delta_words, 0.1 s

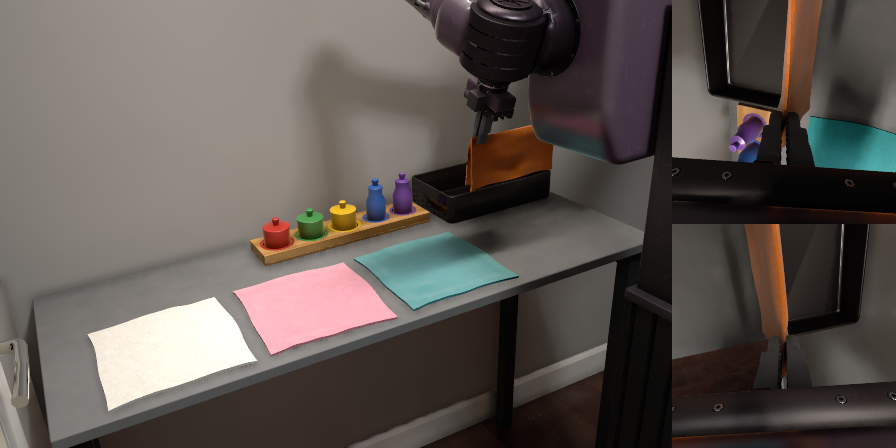R 451 438 1477, -14 95 27, -42 -31 86, 5. L 284 437 1396, -14 95 27, 41 30 -86, 4. Base. Camera 646, -3 41 91, 100 7 0

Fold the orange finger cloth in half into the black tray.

R right 0 tipaway 0 open 1 L right 0 tipaway 0 close 1 B500500500
